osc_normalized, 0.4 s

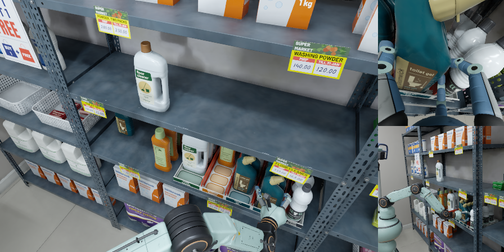R 647 -469 111, 96 -14 -25, -14 -99 0, 81, tips 0 -98 138, 20 12 147, -21 13 147. Base. Camera -39 -377 1071, 66 30 -69, 41 -91 0

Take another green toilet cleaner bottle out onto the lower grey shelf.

[0.000, 0.000, 0.000, 0.000, 0.000, 0.000, 0.13, 0.000, 0.025, 0.022, -0.008, -0.004, -0.002, 0.060, -0.048, -0.022, 0.000, 0.000, 0.000]
